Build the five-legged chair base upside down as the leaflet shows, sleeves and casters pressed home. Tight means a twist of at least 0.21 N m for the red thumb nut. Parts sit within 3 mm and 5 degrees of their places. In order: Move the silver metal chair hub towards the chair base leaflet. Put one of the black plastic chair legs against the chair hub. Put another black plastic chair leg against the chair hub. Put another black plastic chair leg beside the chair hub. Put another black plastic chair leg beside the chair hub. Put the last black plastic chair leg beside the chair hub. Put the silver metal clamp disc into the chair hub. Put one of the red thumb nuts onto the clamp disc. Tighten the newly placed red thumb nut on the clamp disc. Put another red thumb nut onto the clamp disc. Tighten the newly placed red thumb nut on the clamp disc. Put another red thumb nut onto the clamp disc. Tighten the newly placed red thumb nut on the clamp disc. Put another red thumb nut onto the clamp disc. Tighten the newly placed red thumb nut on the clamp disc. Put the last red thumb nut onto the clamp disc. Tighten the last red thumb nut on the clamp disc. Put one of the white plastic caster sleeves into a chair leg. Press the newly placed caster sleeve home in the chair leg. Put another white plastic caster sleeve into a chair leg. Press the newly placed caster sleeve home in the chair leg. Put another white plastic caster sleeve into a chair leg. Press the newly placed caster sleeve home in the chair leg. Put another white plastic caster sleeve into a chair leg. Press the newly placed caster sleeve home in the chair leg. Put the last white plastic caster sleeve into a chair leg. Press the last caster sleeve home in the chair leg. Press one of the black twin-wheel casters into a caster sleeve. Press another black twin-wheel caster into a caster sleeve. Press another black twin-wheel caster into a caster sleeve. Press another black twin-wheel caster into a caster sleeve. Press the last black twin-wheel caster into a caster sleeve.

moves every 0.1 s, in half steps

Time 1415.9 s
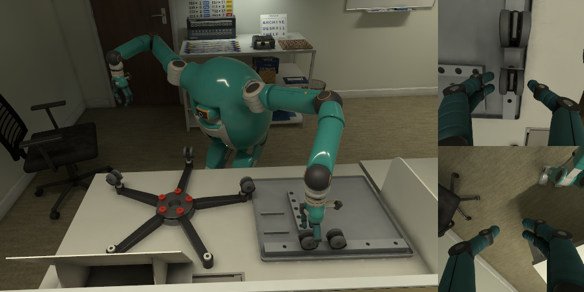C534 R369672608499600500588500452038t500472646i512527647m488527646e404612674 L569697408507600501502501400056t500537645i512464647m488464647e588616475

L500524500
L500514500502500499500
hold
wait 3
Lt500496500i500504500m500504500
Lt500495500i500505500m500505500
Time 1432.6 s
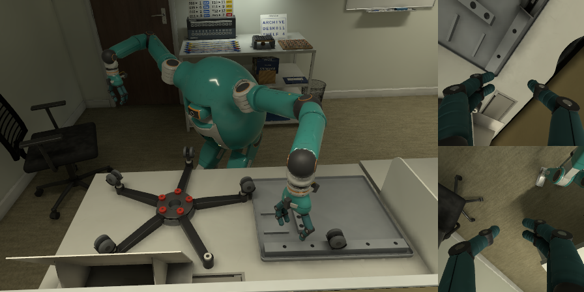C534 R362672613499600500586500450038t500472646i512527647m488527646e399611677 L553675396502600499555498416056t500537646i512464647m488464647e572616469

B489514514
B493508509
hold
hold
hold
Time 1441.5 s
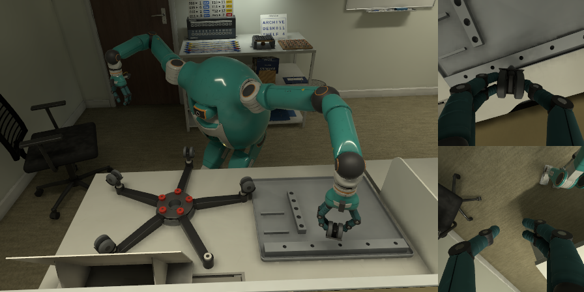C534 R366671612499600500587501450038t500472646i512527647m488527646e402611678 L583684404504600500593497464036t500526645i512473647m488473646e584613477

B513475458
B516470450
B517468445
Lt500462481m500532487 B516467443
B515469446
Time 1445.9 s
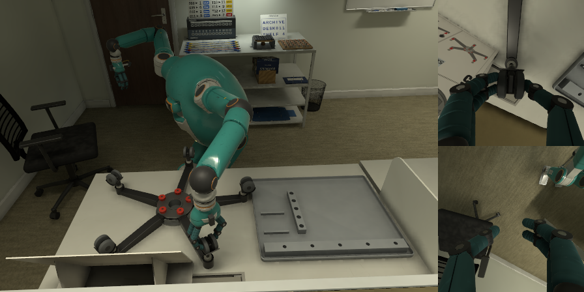C534 R351672664499600500567500425038t500472646i512527647m488527646e406611714 L487686395500600500587500550036t500527645i512474646m488473646e514616465

hold
L503512501498500501500
L504524500495500503500
L504524500
L500518500
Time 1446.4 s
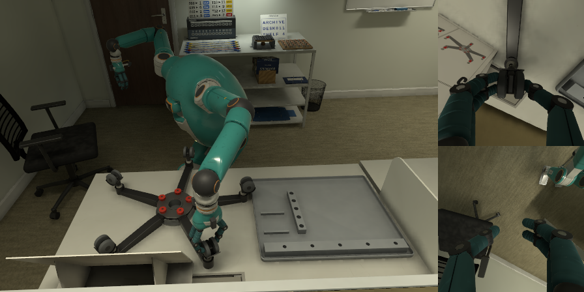C534 R351672664499600500567500425038t500472646i512527647m488527646e406611714 L488690395499600498587502550036t500527645i512474646m488473646e515615465

L500518500
L500522500
L500524500
L500522500
L500512500
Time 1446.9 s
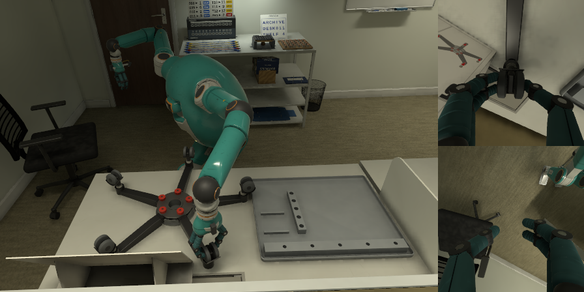C534 R351672664499600500567500425038t500472646i512527647m488527646e406611714 L488696395499600498587502550036t500527645i512473646m488473646e514617464

hold
hold
L501508502
L501518502
L500522504
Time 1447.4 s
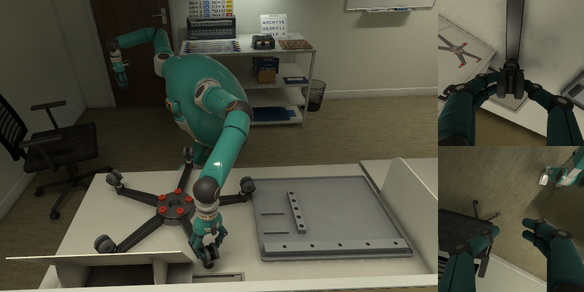C534 R351672664499600500567500425038t500472646i512527647m488527646e407611714 L488696395499600497586503550036t500526645i512473646m488473646e514617464

L500526504
L498530505
L500534504t500462481i500532488m500531488
L500534504
hold
L499522503
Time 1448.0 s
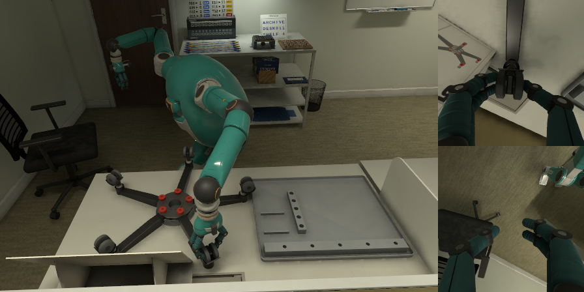C534 R351672664500600500567500425038t500472646i512527647m488527646e406611714 L488697396498600496586503551036t500525644i512472646m488472646e514617464

L498510501
L500498500
L499488498
L499486498
L500486500
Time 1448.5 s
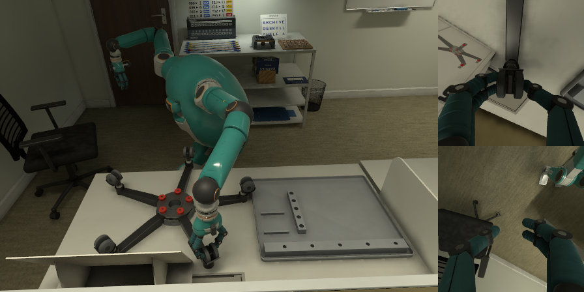C534 R351672663499600500567500425038t500472646i512527647m488527646e406611714 L488696395499600498587502550036t500526644i512472646m488472647e514617464

hold
hold
hold
L500494500t500470487i500525492m500524492
L500500500t500489497i500509498m500509498
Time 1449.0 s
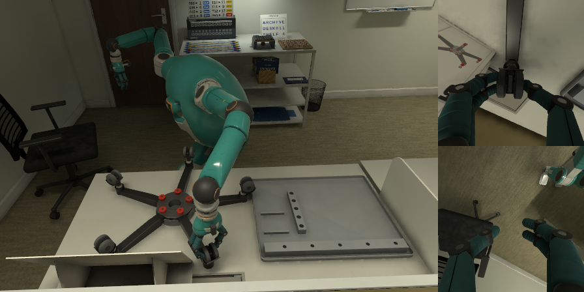C534 R351672663499600500567500425038t500472646i512527647m488527646e407611714 L488696395499600498586502550036t500526644i512472647m488472647e514617464

Lt500501500i500499500m500499500
Lt500502500i500498500m500498500
Lt500503500i500497500m500497500
L500498500t500503500i500496500m500496500
L501490502t500508500i500494500m500494500
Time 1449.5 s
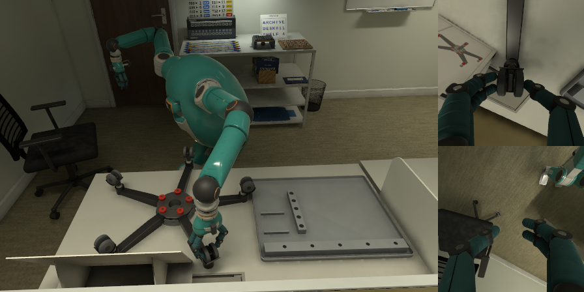C534 R351672664499600500567500425038t500472646i512527647m488527646e406611714 L488695395499600497586502550045t500530645i512468647m488468647e514617464

L501480502
L501468502
L500466500m500499500
L498478501t500501501
hold
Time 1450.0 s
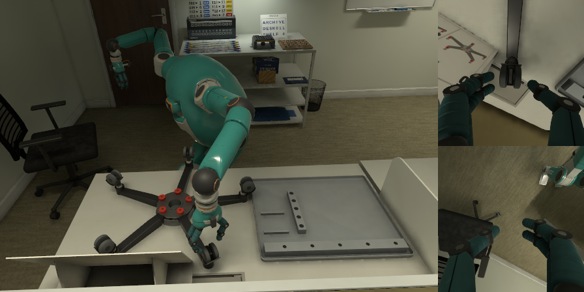C534 R351672664499600500567500425038t500472646i512527647m488527646e406611714 L488688396499600498587502550056t500537645i512464647m488464647e515615465

L500500500
hold
L499498503500502500500t500504500i500496500m500496500
L489488517500510500500t500512500i500488500m500488500
L479476537500518500500t500516500i500484500m500483500
L468464554500526500500
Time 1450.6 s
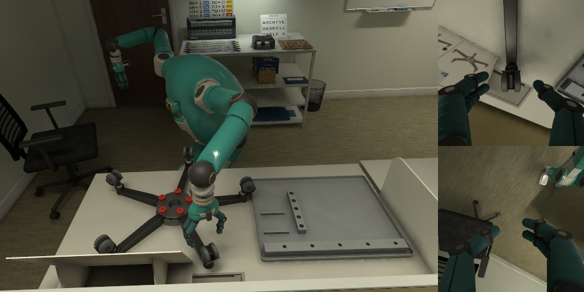C534 R351672664499600500567500425038t500472646i512527647m488527646e406611714 L485685401499600498591502541081t500549646i512452647m488452647e517612467

L461456567501532497500e533472527
L458452573501536497500
L456450574502536499500
L458450573502536499500
L456452574503536501500
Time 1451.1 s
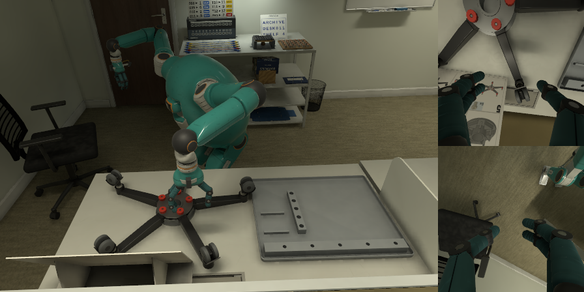C534 R351672664499600500567500425038t500472646i512527647m488527646e406611714 L473671421500600498600500508089t500553646i512448647m488447647e525605474

L456452574503536501500
L456450574502536499500
L458450573502536499500
L458450573502536499500
L458452573502536499500e496508493
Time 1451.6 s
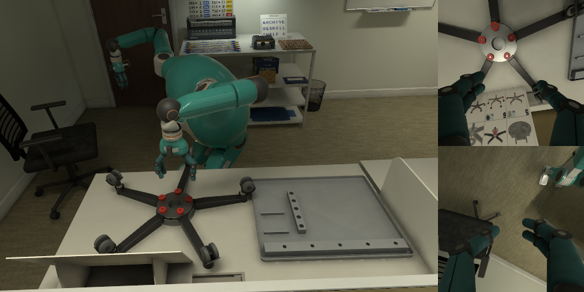C534 R351672664499600500567500425038t500472646i512527647m488527646e406611714 L461657442500600499597500474089t500553646i512448647m488447647e527602477

L457454571502534499500
L460458565503532501500
L469464556503528501500
L480474538502518499500
L486484521500510500500
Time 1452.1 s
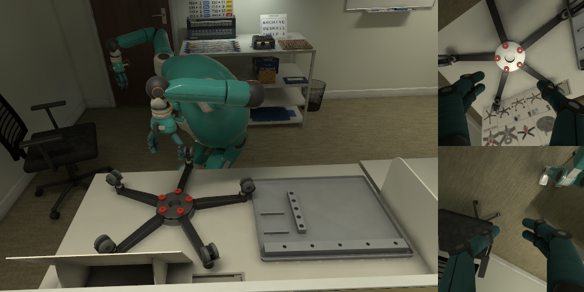C534 R351672664499600500567500425038t500472646i512527647m488527646e406611714 L452648456500600499587500451089t500553646i512448647m488447647e524604474

L493494508
hold
hold
hold
hold
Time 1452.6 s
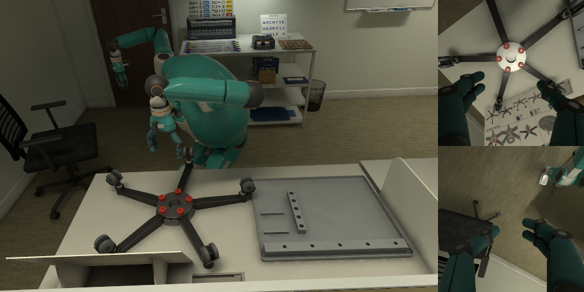C534 R351672664499600500567500425038t500472646i512527647m488527646e406611714 L452647457500600499587500450089t500553646i512448647m488447647e523604473

hold
hold
hold
hold
hold
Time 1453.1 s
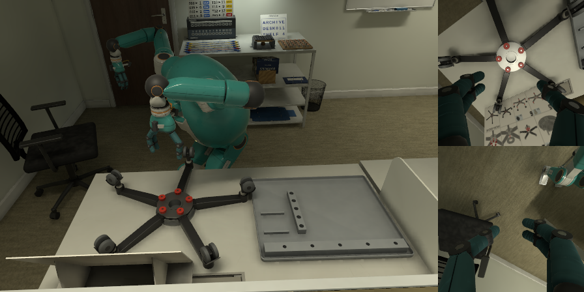C534 R351672664499600500567500425038t500472646i512527647m488527646e406611714 L452647457500600499587500450089t500553646i512448647m488447647e523604473

done
